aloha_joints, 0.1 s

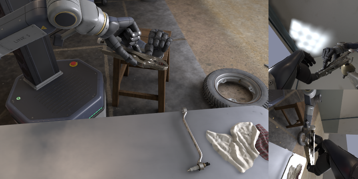R joints 28 67 -61 83 85 -69 -90, 569 -11 726, 62 24 -74, -45 89 -9, 28, tips 15 17 124, 14 74 125, 6 45 63, -10 43 56, -22 42 51. L joints -21 28 41 49 126 -87 -106, 571 59 709, 46 -86 23, -7 -30 -95, 30, tips 15 -24 125, 21 -69 125, 4 -69 125, -12 -70 122, -28 -72 109. Torso joints 280. Camera 896 -406 1103, -46 54 -71, 77 64 -1
[-0.368, 0.491, 0.716, 0.849, 2.199, -1.517, -1.846, 0.31, 0.015, -0.024, 0.125, 0.021, -0.069, 0.125, 0.004, -0.069, 0.125, -0.012, -0.070, 0.122, -0.028, -0.072, 0.109, 0.490, 1.164, -1.061, 1.454, 1.479, -1.212, -1.563, 0.29, 0.015, 0.017, 0.124, 0.014, 0.074, 0.125, 0.006, 0.045, 0.063, -0.010, 0.043, 0.056, -0.022, 0.042, 0.051, 0.280]

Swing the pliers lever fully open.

[-0.405, 0.529, 0.719, 0.797, 2.208, -1.511, -1.917, 0.31, 0.015, -0.024, 0.125, 0.021, -0.069, 0.125, 0.004, -0.069, 0.125, -0.012, -0.070, 0.122, -0.028, -0.071, 0.109, 0.491, 1.166, -1.060, 1.456, 1.480, -1.213, -1.561, 0.13, 0.016, 0.046, 0.116, 0.019, 0.044, 0.116, 0.006, 0.045, 0.063, -0.010, 0.044, 0.056, -0.021, 0.042, 0.051, 0.280]
